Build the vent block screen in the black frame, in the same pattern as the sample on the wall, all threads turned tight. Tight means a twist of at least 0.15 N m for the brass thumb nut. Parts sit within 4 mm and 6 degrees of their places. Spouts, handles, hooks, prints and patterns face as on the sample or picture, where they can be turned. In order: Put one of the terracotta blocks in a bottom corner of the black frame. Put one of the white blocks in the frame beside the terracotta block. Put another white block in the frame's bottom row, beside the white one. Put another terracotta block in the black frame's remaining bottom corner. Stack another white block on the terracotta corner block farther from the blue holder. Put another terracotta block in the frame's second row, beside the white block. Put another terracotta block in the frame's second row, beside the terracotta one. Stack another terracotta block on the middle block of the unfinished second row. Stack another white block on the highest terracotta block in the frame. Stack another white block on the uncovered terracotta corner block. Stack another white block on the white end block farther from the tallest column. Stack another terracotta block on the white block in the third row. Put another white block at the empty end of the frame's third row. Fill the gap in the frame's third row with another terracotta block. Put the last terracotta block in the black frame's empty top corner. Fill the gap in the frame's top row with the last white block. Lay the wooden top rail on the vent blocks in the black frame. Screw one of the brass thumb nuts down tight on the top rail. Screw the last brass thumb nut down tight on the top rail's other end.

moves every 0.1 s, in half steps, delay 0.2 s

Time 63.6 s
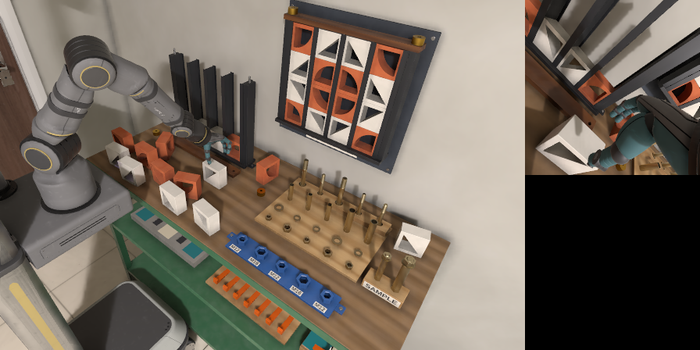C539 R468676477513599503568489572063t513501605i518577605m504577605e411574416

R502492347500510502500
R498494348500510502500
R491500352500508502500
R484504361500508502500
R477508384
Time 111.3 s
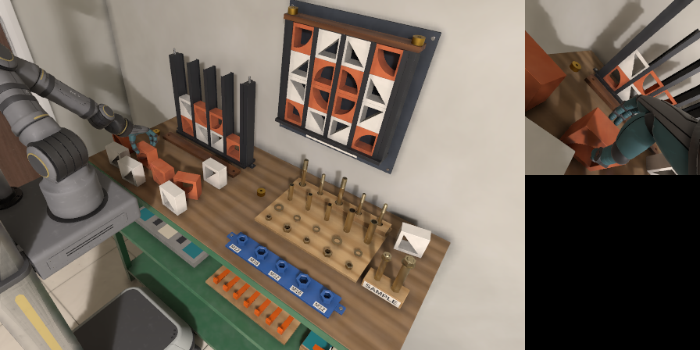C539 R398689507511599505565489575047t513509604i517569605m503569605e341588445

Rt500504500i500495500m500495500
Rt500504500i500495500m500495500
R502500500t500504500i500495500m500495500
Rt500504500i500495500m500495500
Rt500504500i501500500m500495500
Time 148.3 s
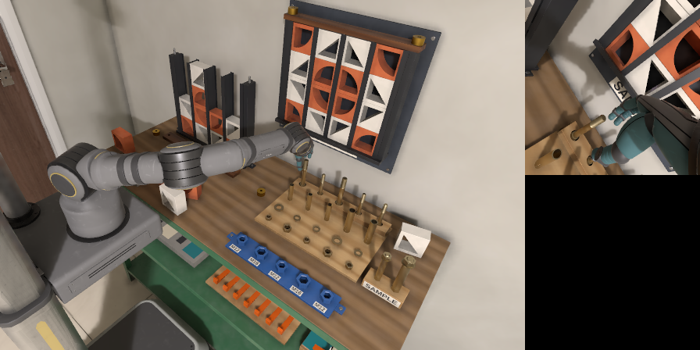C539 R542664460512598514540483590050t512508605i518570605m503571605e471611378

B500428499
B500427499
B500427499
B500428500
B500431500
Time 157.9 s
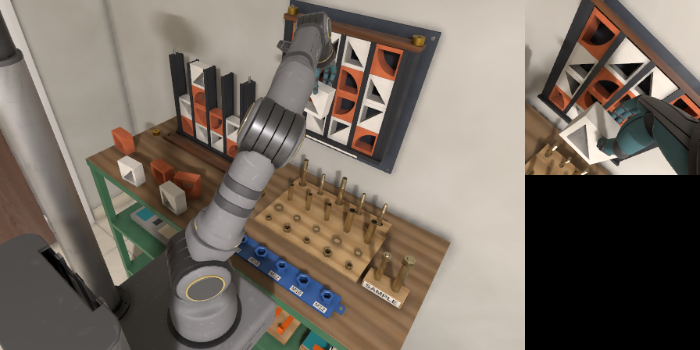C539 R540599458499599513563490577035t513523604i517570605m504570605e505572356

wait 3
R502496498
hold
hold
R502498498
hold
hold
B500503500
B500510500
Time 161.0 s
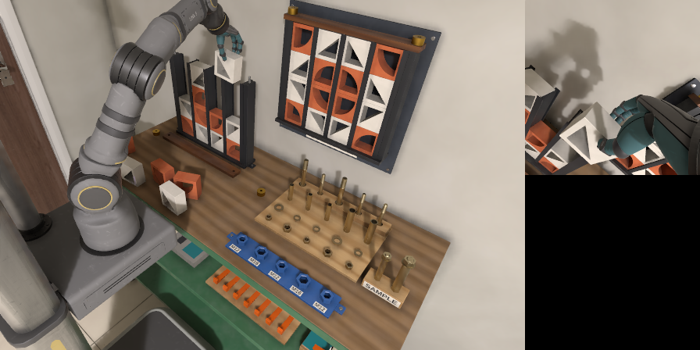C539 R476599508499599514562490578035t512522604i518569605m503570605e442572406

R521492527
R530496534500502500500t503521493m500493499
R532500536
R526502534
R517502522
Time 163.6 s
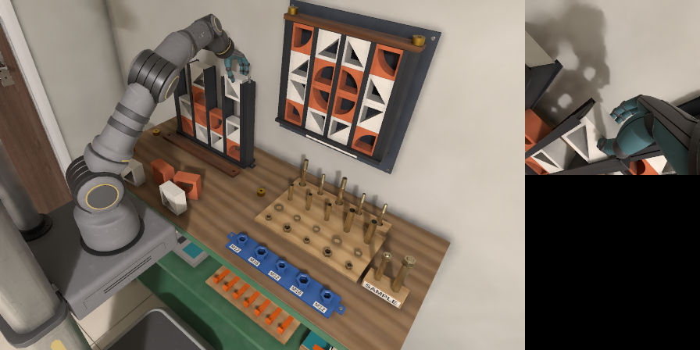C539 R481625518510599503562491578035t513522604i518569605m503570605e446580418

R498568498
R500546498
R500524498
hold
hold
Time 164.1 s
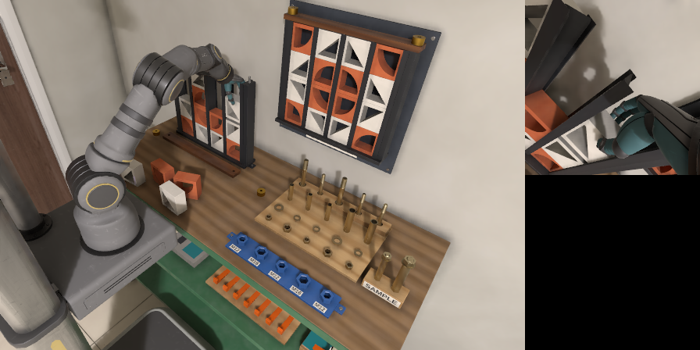C539 R481642518510599503561491578035t513522604i518569605m503570605e447581419

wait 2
Rt501511497i500493499m500496499
R500498500t500499500i500499500m500499500
Ri500501500m500501500
R500494500t500499500i500501500m500502500
R498480498t500499500i500502500m500503500
R495464493t500498500i500503500m500503500
R485462478t500487500i500508500m500508500
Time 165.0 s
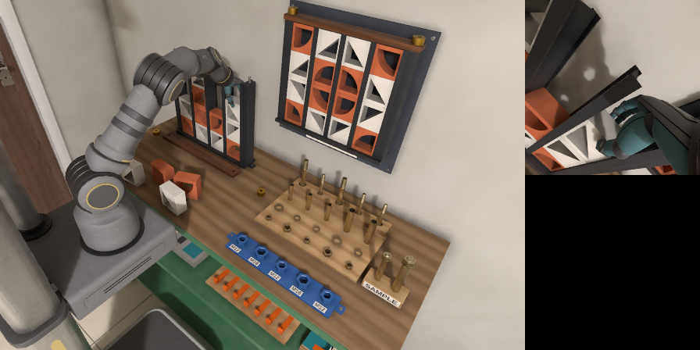C539 R481643518510599503561491578039t513520604i518571605m503572605e447581419

R471470460t500482500i500510500m500509500
R456482438i500506500m500506500
R442492422i500501500m500501500
R435506423i500497500m500497500
R430518432i500496500m500496500e444460450
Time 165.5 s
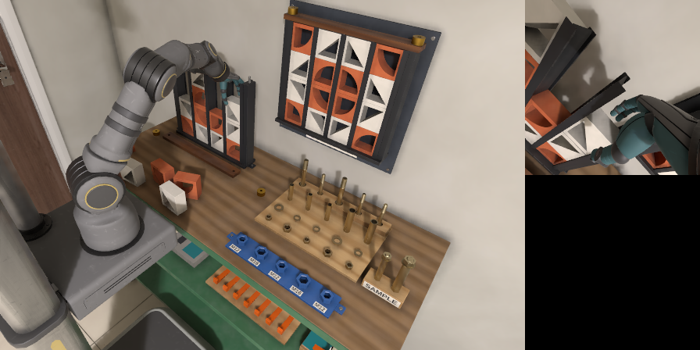C539 R476637512510599504561491578065t513504605i518581605m503581605e441573412

R421538441500504500500
R407554443
R395566442500506500500
R386574443500506500500
R386578445500508502500
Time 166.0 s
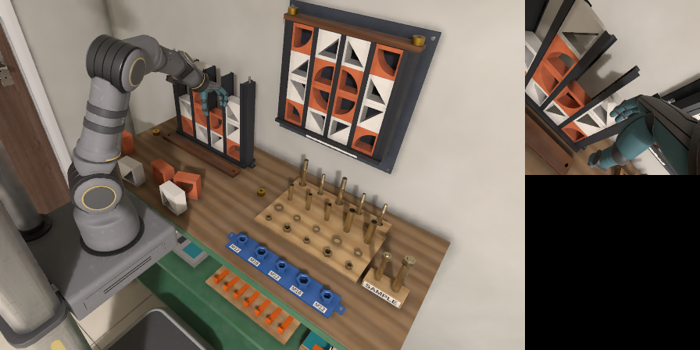C539 R460643499511599504562490578063t513502604i518577605m503577605e428566404

R386580445500508502500
R386582447502508502500
R388584447502508500500
R394588450
R401586455500506500500
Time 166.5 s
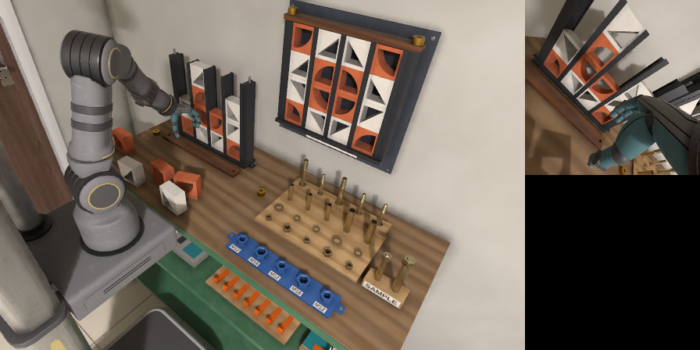C539 R437659488511599504566490574063t513502604i518577605m503577605e421565405

R420578463e523528568
R443566474
R470542486502502500500
R487522492
R496508497
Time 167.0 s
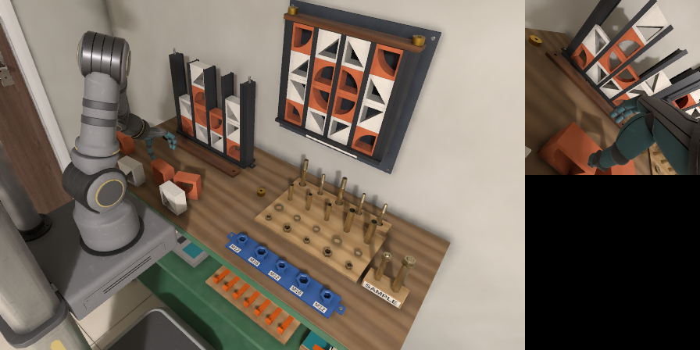C539 R420674481511599504568490572063t513502604i518577605m503577605e425570416

hold
hold
hold
R504528501t500505500i500495500m500495500
R504556501500502502500
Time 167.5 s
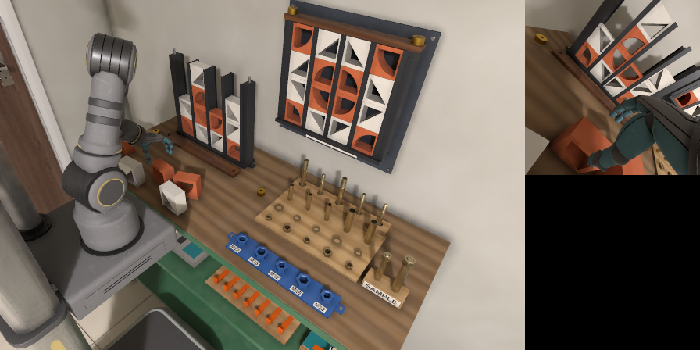C539 R418676480511599504569489572063t513502604i518577605m503577605e425571418

R504574501t500505500i500495500m500495500
R502574500t500505500i500495500m500495500
R502552498t500504500i500495500m500495500
R500528498500500500500t500504500i500495500m500495500
Rt500504500i500495500m500495500
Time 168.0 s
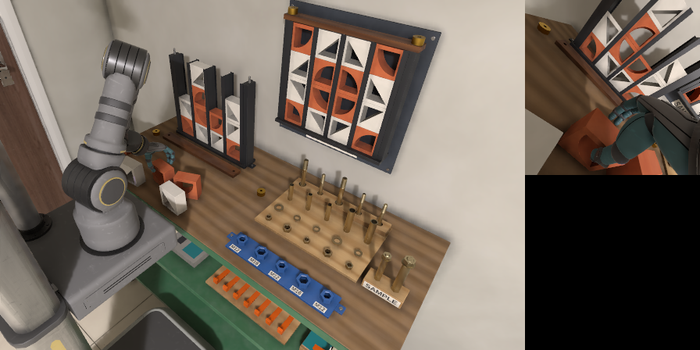C539 R419688480511599504570490571048t513509605i518569605m503570605e429579428

Rt500504500i500495500m500495500
R502500500t500504500i500495500m500495500
Rt500504500i500495500m500495500
Rt500504500i500495500m500495500
Rt500504500i500495500m500495500
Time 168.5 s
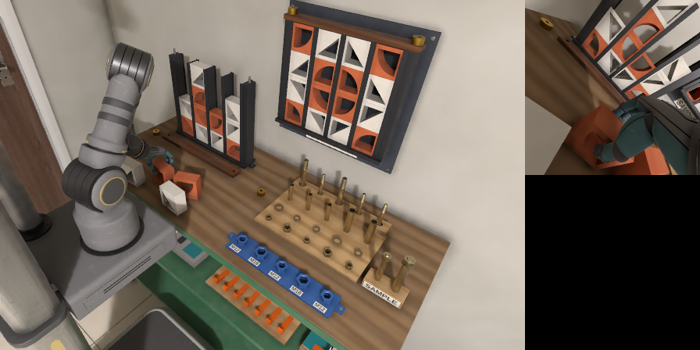C539 R419689480511599504569490571035t513514605i518562605m503562605e429580429

Rt500504500i500500499m500495500
Rt500505500i500501500m500495500
Rt500499500m500497500
Rt500503499i500496499m500499499
Rt500508498i500493499m500498498
Rt501511498i500492499m500497499
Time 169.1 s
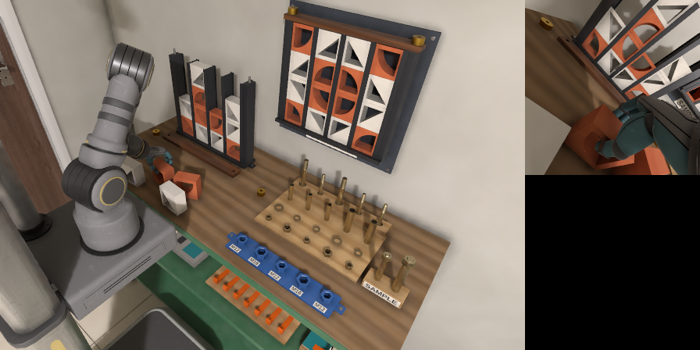C539 R419690480511599504569490571028t513518605i518560605m503556606e429580429

Ri500494499m500497499
Rt501510498i499494499m500496499
Ri499493499
hold
R502494500i500493498
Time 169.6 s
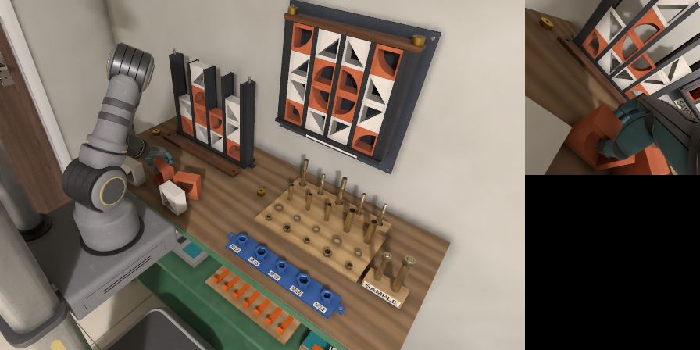C539 R419690480511599504569490571023t513521604i518558605m503555605e429580429

hold
hold
hold
hold
R502474498
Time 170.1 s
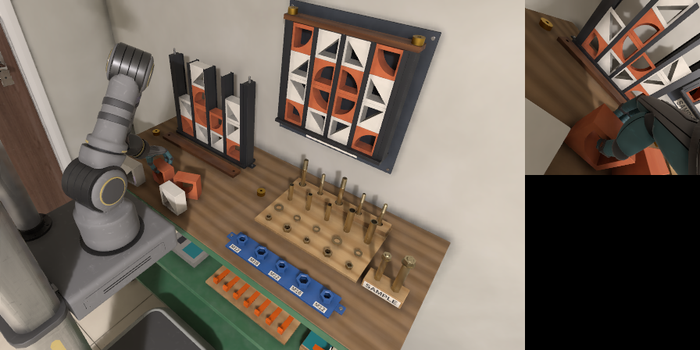C539 R419689480511599504569490571023t513521604i518557605m503555605e429579429

R502450500
R501434504
R498428512
R498424528
R500416546
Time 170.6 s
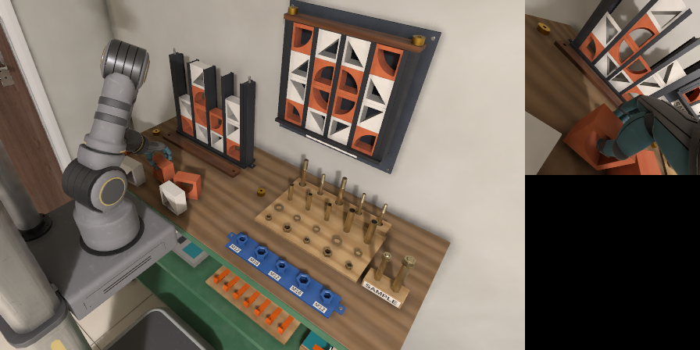C539 R419682481511599504569490571022t513521604i518557605m503555605e427574422

R509402558
R518386561
R533374557500498500500
R544368548
R553366539502496498500
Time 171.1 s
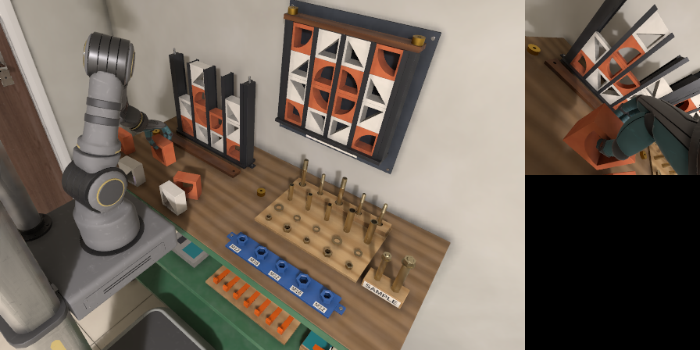C539 R420664490511599504570490571022t513521604i518557605m503554605e424568413

R563366530
R569368525502496498500
R576370522502496498500
R582374521
R586378519502496498500
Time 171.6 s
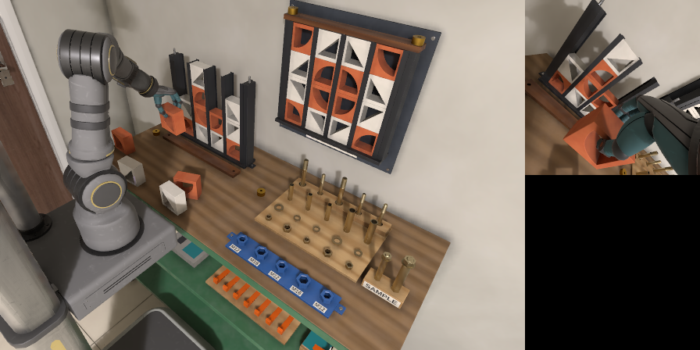C539 R431638497511599505568489572022t513521604i518557605m503554605e418564402

R594382520
R598388523502496498500
R605396530e552512519
R608404534
R613418543502498498500
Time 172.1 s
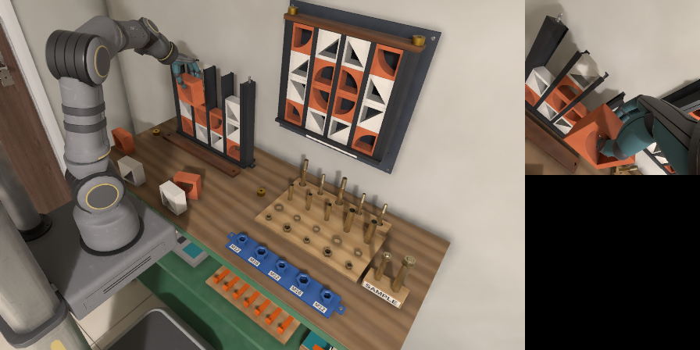C539 R449615502512599506566488574022t513521604i518557605m503554605e421564401

R614432551502498498500t500508499
R609456561
R598476567
R582494565
R561504554
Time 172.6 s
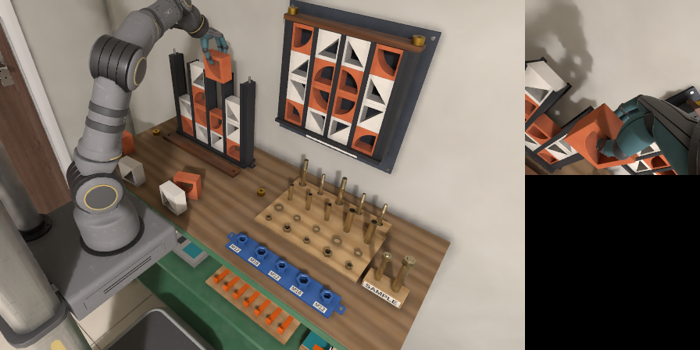C539 R470601512512599507565487575022t513521604i518557605m503554605e437572412

R538506535
R520504519
hold
hold
hold
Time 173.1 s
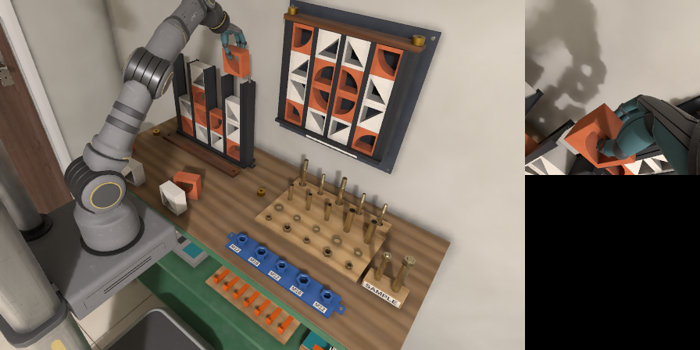C539 R480602520513599507565486575022t512521604i518557605m503554605e441580422

hold
hold
hold
R499498496
hold
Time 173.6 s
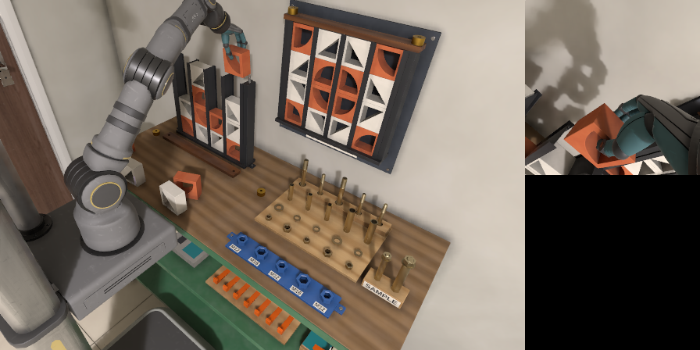C539 R480602521513599507565486574022t512521604i518557605m503554605e441580422

hold
hold
hold
R500500500498500502500
R500502500496502503500
R498512500494502503500
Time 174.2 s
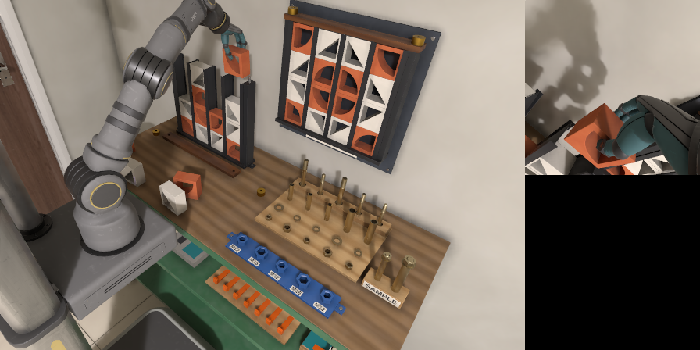C539 R480602520513599507565486575022t512521604i518557605m503554605e441579422

R498524500496502503500
R500530498t501509498m500499500
R500532498
R503524496
hold
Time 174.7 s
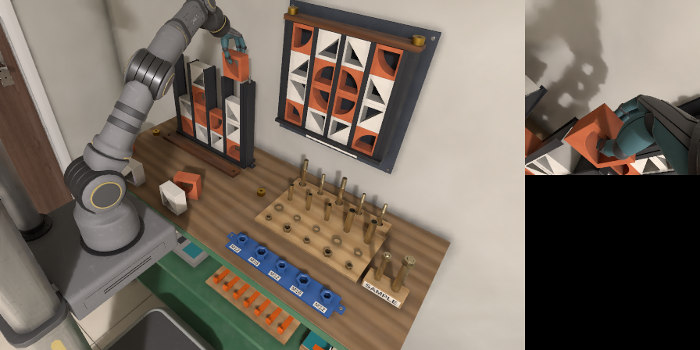C539 R479607520511599504566490574022t513521604i518557605m503554605e441580422

R500504498
hold
hold
hold
R502518500500500502500
R504542501497500504500
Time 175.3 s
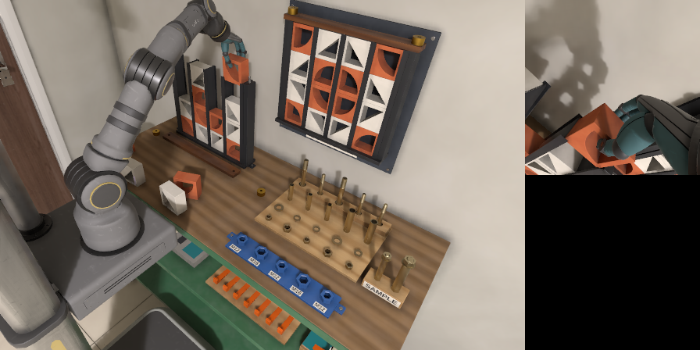C539 R479609520511599504566490574022t513521604i518557605m503554605e441580422

R506566501497500506500
R506578501497500506500
R504570501
R502558498e515506496
R500540498e512504498
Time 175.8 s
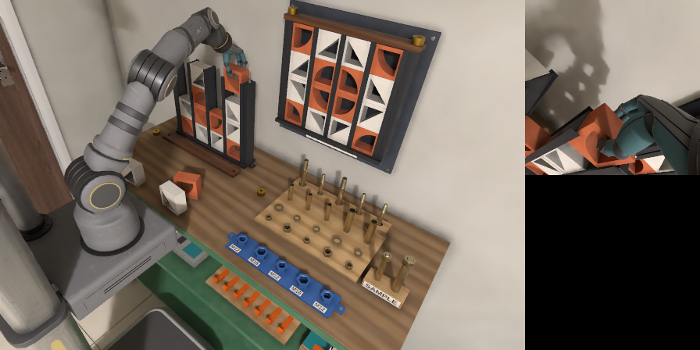C539 R480621521508600503567493574022t513521604i518557605m503554605e443581422

R500528498
R500516498
hold
hold
hold
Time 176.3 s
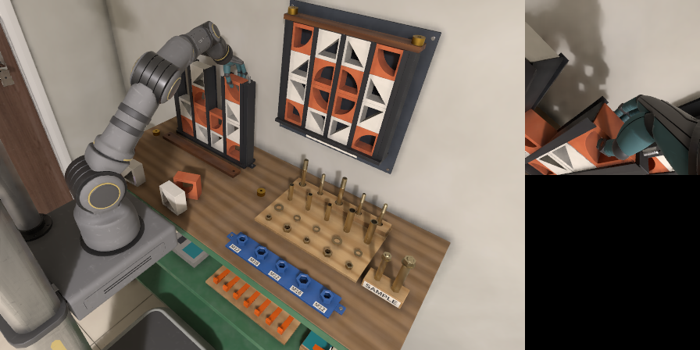C539 R480627521508600503567493574022t513522604i518557605m503554605e445581421

Rt501506499i500495499
Rt500502500i500498500m500499500
Rt500499500i500501500m500501500
R502496500t500499500i500501500m500502500
Rt500498500i500501500m500502500
R500492500t500498500i500502500m500503500
R500476498t500494500i500506500m500508500
R499458496t500487500i500513500m500516500
R493448489t501480500i500519500m500522499
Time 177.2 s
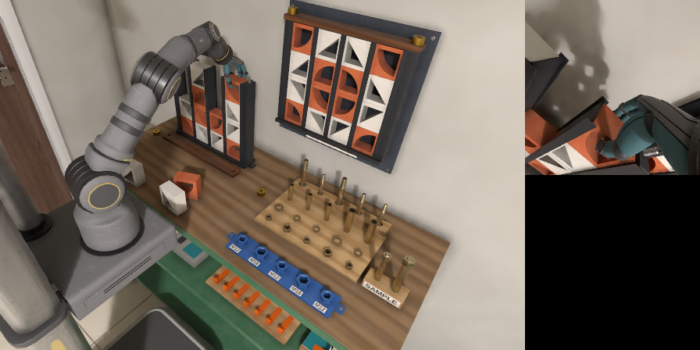C539 R480626521508600503567493574029t512518604i518560605m503558605e445581421

R486450480i500513500m500520498
R469466458t500494500i500505500m500507499
R455480440m500499500
R447490428t500502500m500495501
R445496428
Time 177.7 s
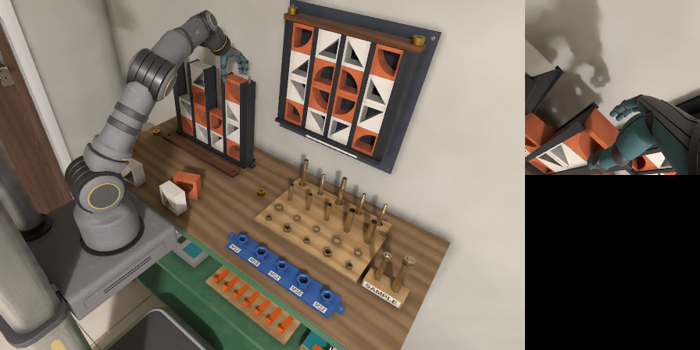C539 R477618517508600503566493574067t513500604i518578605m503581604e441576416

R444498438t500501500
R438502448498498502500
R423520456498496502500
R406540462
R394562466498494502500
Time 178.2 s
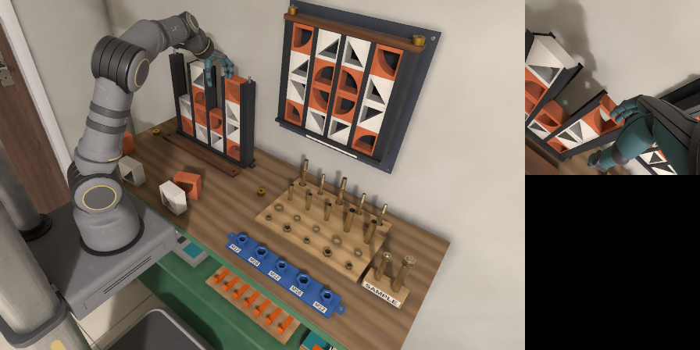C539 R465618505508600503566492575063t513501604i518577605m503577605e430567404

R387574471498494502500
R389584473498492502500
R388588475498492502500
R390592476498492502500
R392594478498492502500
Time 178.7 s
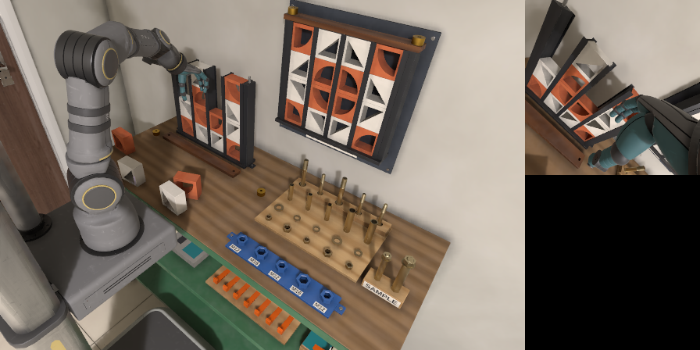C539 R444631499507600502563494577063t513501604i518577605m503577605e419564400

R392596478498494502500
R392596478498492502500
R392596478498492500500e525516552
R394596476498492500500
R395594472
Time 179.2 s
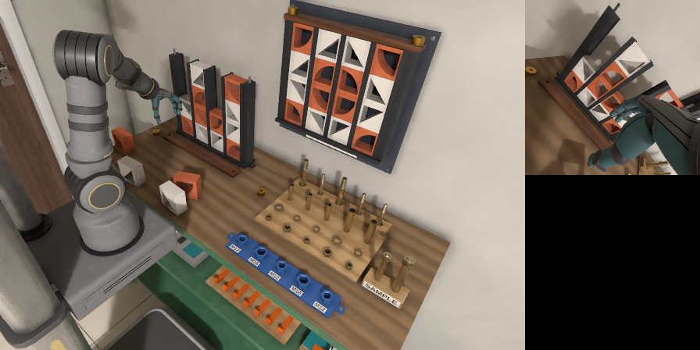C539 R422650494507600501559495581063t513501604i518577605m503577605e420565405

R395594468500494502500
R398588462500494502500
R403582457498494502500
R421564457
R441546460
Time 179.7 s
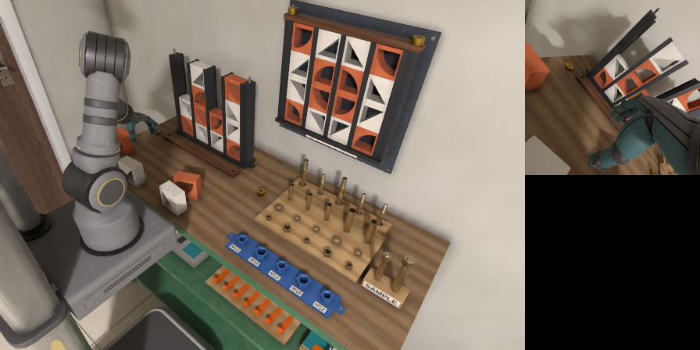C539 R401668488507600501555496583063t513501604i518577605m503577605e422571420

R465526471500498500500
R484512484
hold
hold
hold
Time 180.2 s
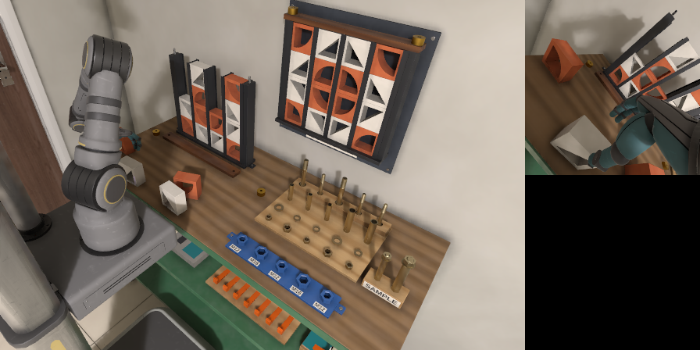C539 R391676482507600500554496584063t513501604i518577605m503577605e420574425

hold
hold
hold
R504498503
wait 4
R502518498t500505500i500495500m500495500
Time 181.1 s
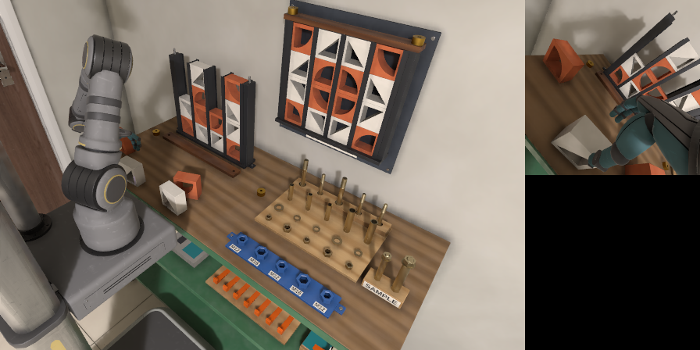C539 R391676483507600500554496584063t513501604i518577605m503577605e420574425

R500538500
R500558500500502502500t500505500i500495500m500495500
R502568500t500505500i500495500m500495500e503544553
R502564500t500505500i500495500m500495500
R502554498t500504500i500495500m500495500
R502534498t500504500i500495500m500495500
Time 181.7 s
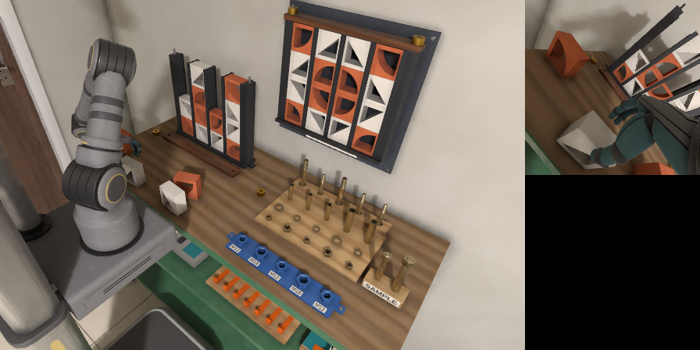C539 R391685483506600500555497584050t513508605i518570605m503570605e420581433

Rt500504500i500495500m500495500
Rt500504500i500495500m500495500
Rt500504500i500495500m500495500
Rt499500500i500499500m500499500
Rt500509499i500495499m500498499
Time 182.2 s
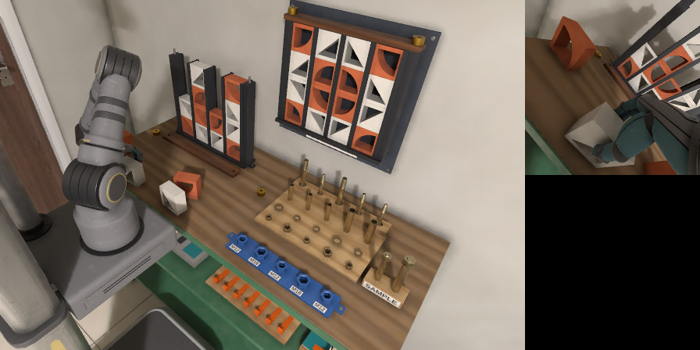C539 R391690483506600500555497584037t513513605i518563606m503563606e420583436

Rt501518496i499490497m500495498
Rt502524494i499486496m500493497
Rm500493498
Rt502523494i500484496m500491498
hold
hold
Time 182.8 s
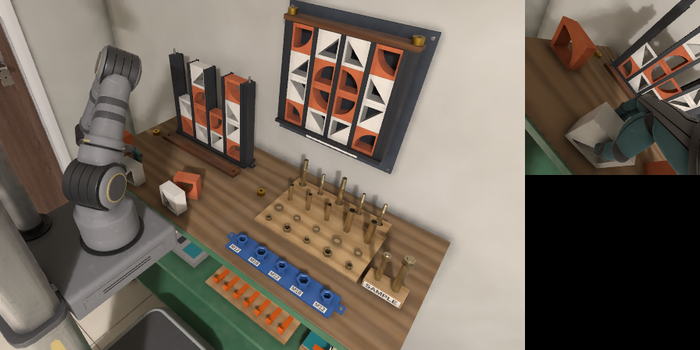C539 R391691483506600500555497584035t513515604i518562605m503563605e420583436

R500474500
R502446500
R506410501
R512386500
R526372503
R542368505
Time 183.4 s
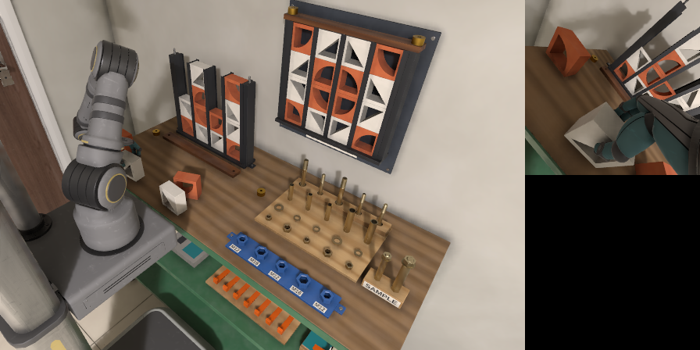C539 R391680483506600500555497584035t513515604i518562605m503562605e420576428

R561370510502500500500
R577374512502502502500
R591380514504502503500
R599386517504502503500
R604390520506502503500
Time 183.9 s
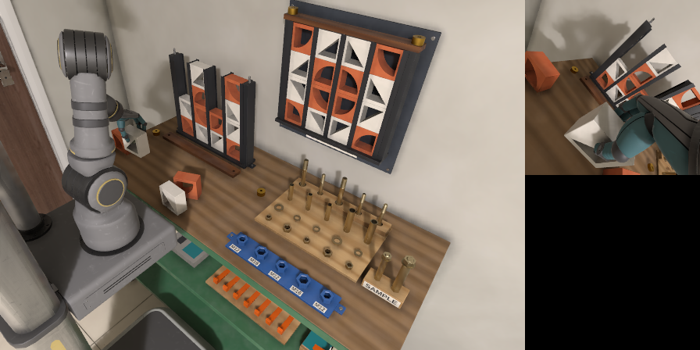C539 R403655485505600500555497583035t513515604i518562605m503562605e415564402

R610394522506504503500
R614398523506504503500
R618402522506504503500
R620408522506504503500
R622410524
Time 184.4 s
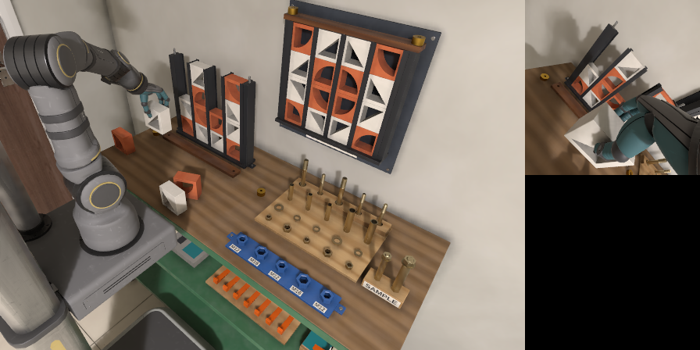C539 R424635489503600504558495582035t513515604i518562605m503562605e406563390

R624414524504504503500
R626418527504504503500
R630420527505504505500
R630422527
R631426529506504503500
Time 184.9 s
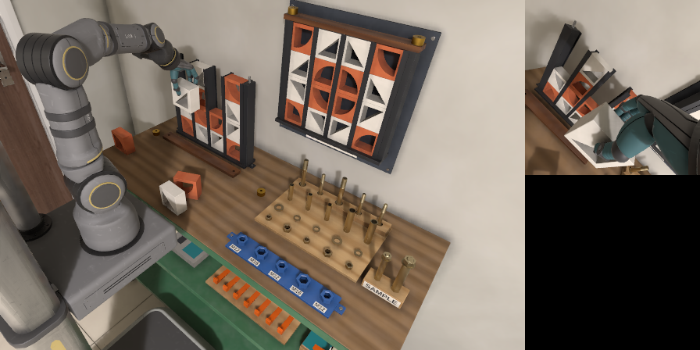C539 R448618494500600506560495580035t513515604i518562605m503562605e413563394

R631428531
R633432535506504503500
R630434539
R629438543
R621444546
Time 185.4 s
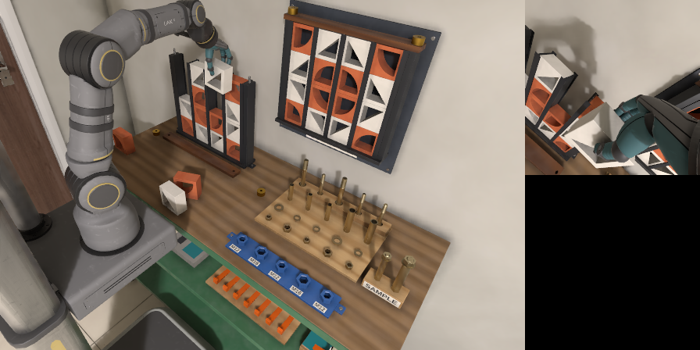C539 R474604501498600509562494579035t513515604i518562605m503562605e427566404

R601456544
R578470538
R547482526
hold
hold
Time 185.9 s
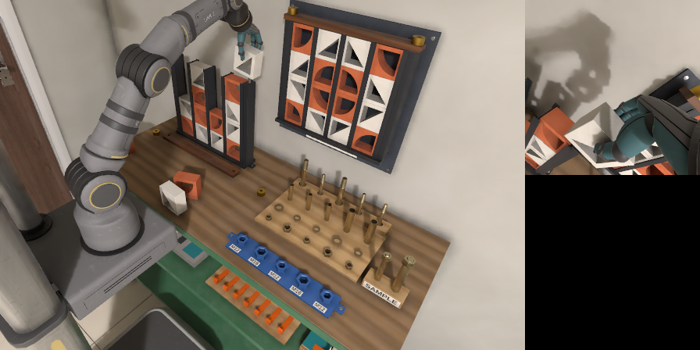C539 R493597509498600509562494578034t513515604i518562605m503562605e442578419

hold
hold
hold
B500502500
B500510500
B500522500
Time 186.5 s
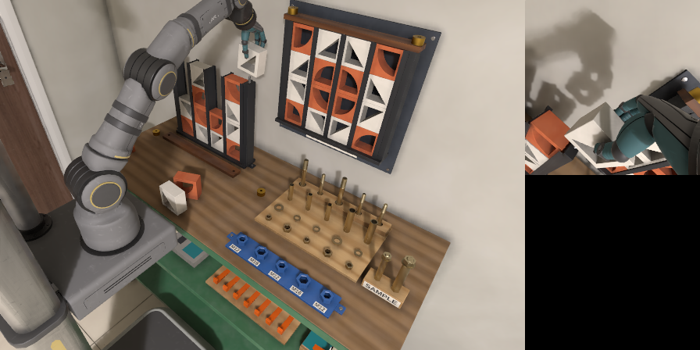C539 R494596510498599510562493578035t513515604i518562605m503562605e442579420

B500534500
B500544500
R496498501 B500553500
B500560500
B500565501
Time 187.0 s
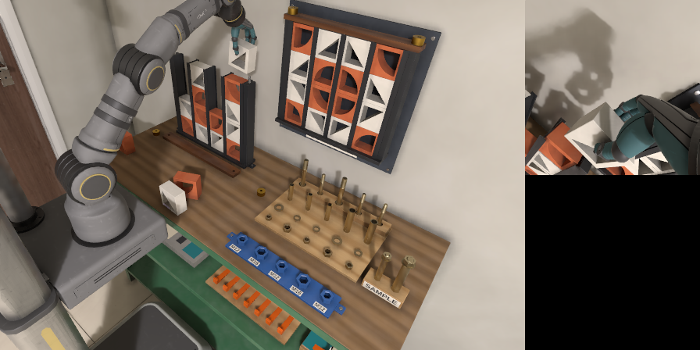C539 R482596519498599510562493578035t513515604i518562605m503562605e428579431

B500568501
B500569500
B500567500
B500564500
B500558500
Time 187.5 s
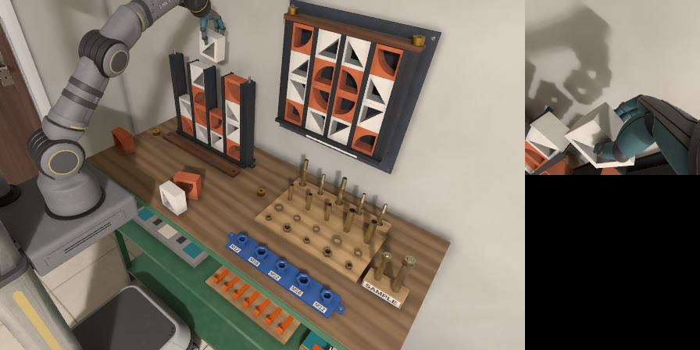C539 R454596541498599510562493578035t513515604i518562605m503562605e400579453

B500550500
B500541500
B500531500
B500519500
hold
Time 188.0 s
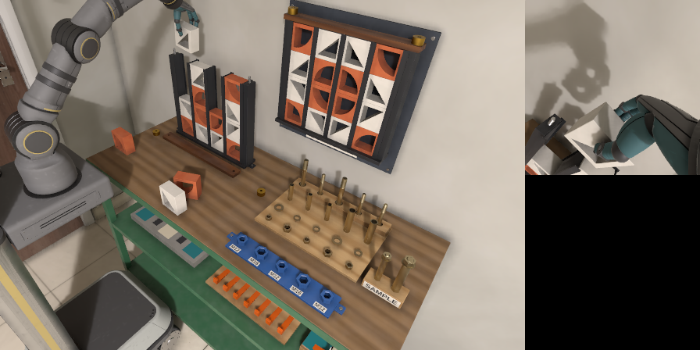C539 R433596558498599510562493578035t513515604i518562605m503562605e381579468

hold
Rt500523494i499485497m501491498
hold
hold
hold
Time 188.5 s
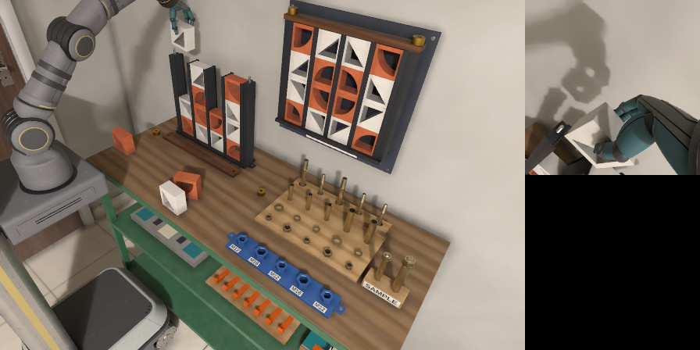C539 R431596559498599510562493578035t512515604i518562605m503562605e380579469

hold
R500514498500502500500
R498532498502506500500
R500542498t503523494m500491497
R501544496502506500500
